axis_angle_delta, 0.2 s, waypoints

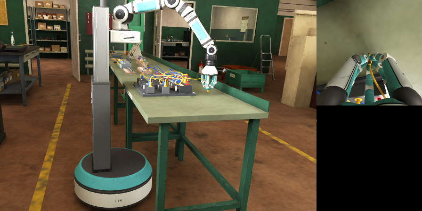R 607 -295 908, 0 0 -100, -94 -33 0, 9, tips 0 -12 149, 13 -3 147, 7 11 149, -6 11 148, -12 -3 147. Base. Camera -199 -1938 1259, 26 93 -26, 97 -26 4

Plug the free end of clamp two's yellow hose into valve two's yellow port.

position: 0.0 0.0 7.0; rotation: 0.24 -0.97 -0.02 0.6; gripper: 0.0; thumb: 0.0 0.9 -0.7; index: -0.6 0.0 -0.2; middle: -1.0 -1.7 -1.1; ring: 0.8 -1.6 -1.0; little: 0.7 0.0 -0.3
base: 0.0 0.0 0.0
